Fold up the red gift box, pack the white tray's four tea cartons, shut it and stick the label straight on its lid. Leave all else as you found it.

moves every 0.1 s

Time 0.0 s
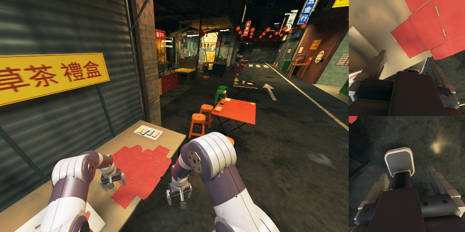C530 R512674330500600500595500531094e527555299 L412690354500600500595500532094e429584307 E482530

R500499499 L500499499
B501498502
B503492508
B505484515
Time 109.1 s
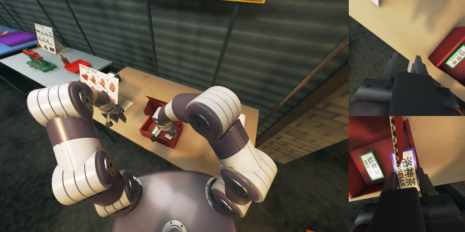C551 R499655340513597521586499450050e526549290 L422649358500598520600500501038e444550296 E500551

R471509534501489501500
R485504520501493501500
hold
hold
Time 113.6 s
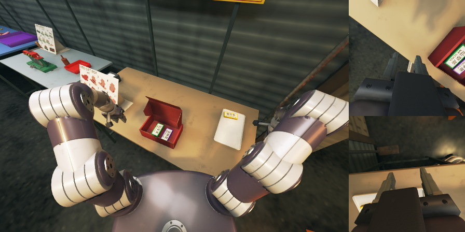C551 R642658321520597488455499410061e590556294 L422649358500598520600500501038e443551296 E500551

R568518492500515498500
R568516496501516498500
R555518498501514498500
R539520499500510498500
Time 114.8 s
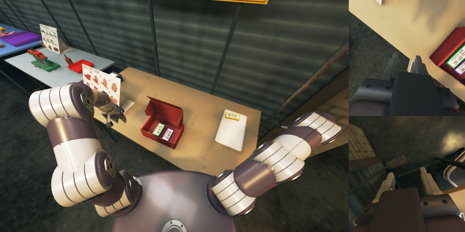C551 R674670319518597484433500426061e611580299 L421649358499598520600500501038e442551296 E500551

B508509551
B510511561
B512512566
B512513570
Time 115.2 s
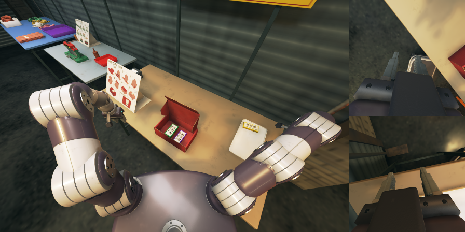C551 R674670319518597483433500426061e612580298 L421649358500598520600500501038e443551296 E500551

B511513569
B510512563
B509510554
B507507542
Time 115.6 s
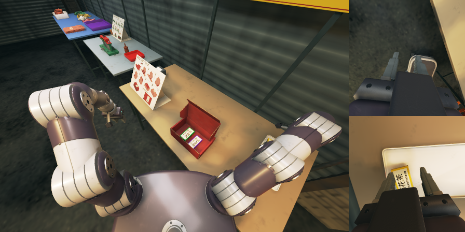C551 R675670318518597483433500426061e613580298 L422650357500598519600500501038e444550295 E500551

B505505529
B502502514
hold
hold
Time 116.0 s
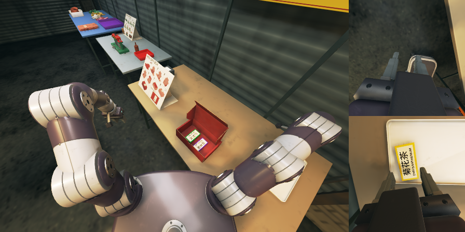C551 R675670318518597483433500426061e612580298 L422650357500598519600500501038e443550295 E500551

hold
hold
hold
hold
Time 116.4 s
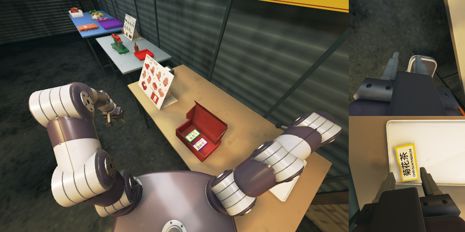C551 R675670319518597483433500426061e612580298 L422649358500598519600500501038e443551296 E500551

hold
R500511495
R501522493
R502523494
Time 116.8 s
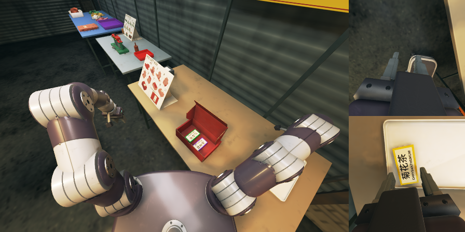C551 R675674318518597483433500426061e614582298 L422649358500598520600500501038e443550296 E500551

R502516496
R500508497
R499503498500500499483
R499501499
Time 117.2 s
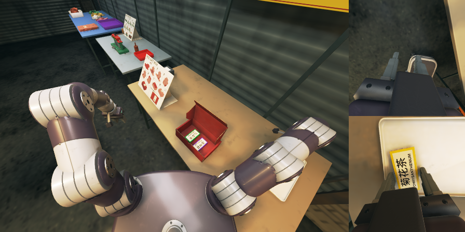C551 R676680316518597483433500426059e615585298 L422649358500598519600500501038e443550296 E500551

hold
hold
R499497500
R497486501
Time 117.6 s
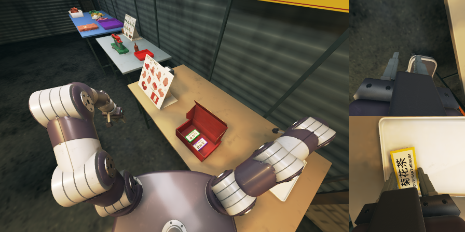C551 R675680316518597483433500426050e614585298 L422649358500598519600500501038e443550296 E500551

R493471504501499500500
R483458512501491500500
R471454520500482500500
R460464528499474501500
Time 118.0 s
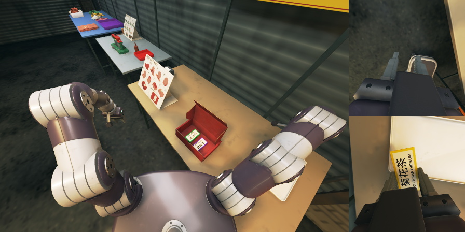C551 R667663324522597488449501414050e607572298 L422649358500598519600500501038e443551296 E500551

R452479534499467501500
R449487537500464501500
R448489537501463501500
R447489537501463501500
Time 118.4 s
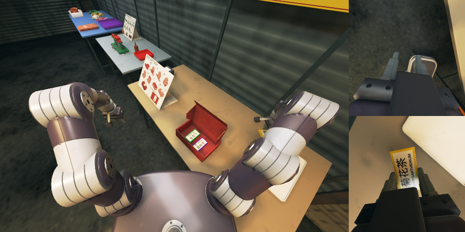C551 R645657340526597500500500400050e592561300 L422649358500598519600500501038e443550296 E500551

R448489536500464501500
R456490531500469501500
R465493524500476501500
R480496514501486501500
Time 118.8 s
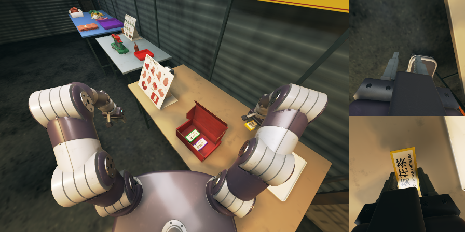C551 R629654352524597509538499407050e582556302 L422650358500598519600500501038e443550296 E500551

R493498504
hold
hold
hold
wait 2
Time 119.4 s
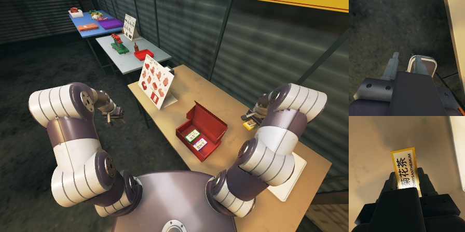C551 R628654353522597511542501409050e582556302 L422649358500598519600500501038e443550296 E500551

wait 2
B500501498
R499499499 B499505491
B497510480
B495514470
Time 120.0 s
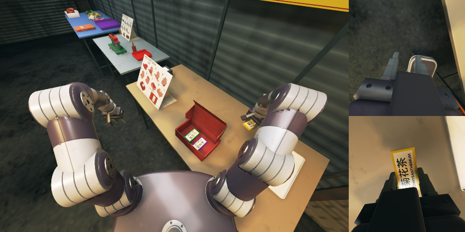C551 R627654353522597511542500409050e581556301 L421649357500598519600500501038e442550296 E500551

R498497498500500500500 B494519460
B493524451
R499499499 B493528443
B492531437
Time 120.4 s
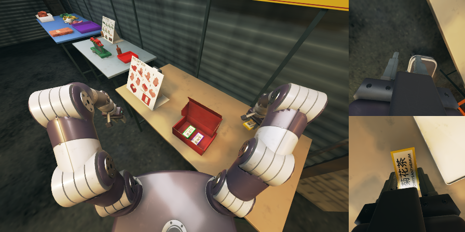C551 R627654353522597511542501409050e581556303 L421649358500598520600500501038e443550296 E500551

B491534430
B491536425
B491538423
B490539421
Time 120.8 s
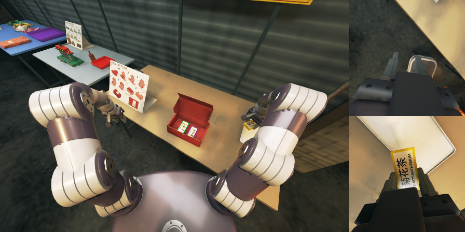C551 R627654353522597511542501409050e581556303 L422649358500598519600500501038e443550296 E500551

B490538421
B491538422
B491537424
B491535429
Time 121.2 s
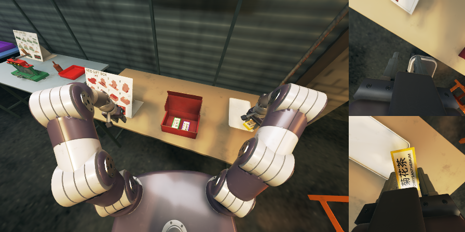C551 R628654353522597511542501409050e582556303 L422649358500598519600500501038e443551296 E500551

B491532434
B492530440
B493525448
B494521456
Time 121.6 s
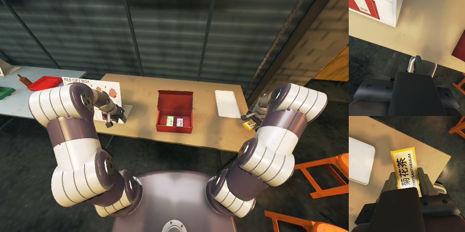C551 R628654353522597511542501409050e582556303 L422649358500598519600500501038e444551296 E500551

B495517466
B497512476
B498507485
hold
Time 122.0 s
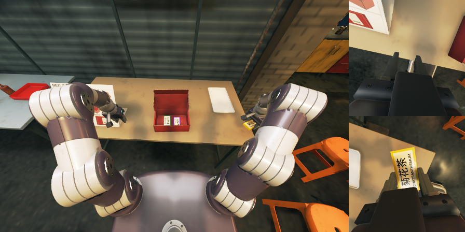C551 R628654353522597511542500409050e582556302 L422650358500598519600500501038e444551296 E500551

hold
hold
hold
hold
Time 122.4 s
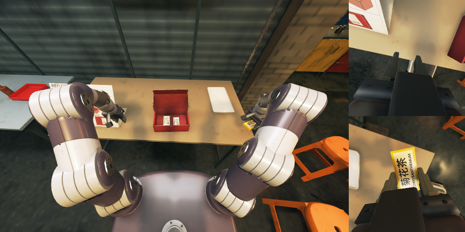C551 R627654353522597511542500409050e582556302 L422649358500598519600500501038e443550296 E500551

R482499501500496500500
R464499503500491500500
R448498504500486500500
R437498505500483500500
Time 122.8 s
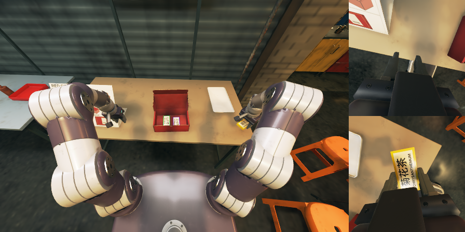C551 R614654355521597513553500415050e575553301 L422649358500598519600500501038e443550296 E500551

R432499506500482501500
R432499507500482501500
R433499506500483501500
R432499506500482501500
